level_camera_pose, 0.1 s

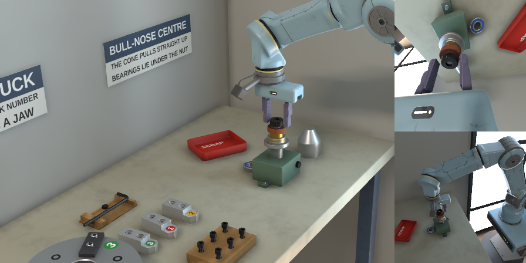R 139 534 1316, 0 100 0, -79 0 62, 42. Camera 680, -2 39 92, 100 5 0
R535633579500600500421500562042

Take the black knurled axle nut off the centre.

R537633581500600500460500591042
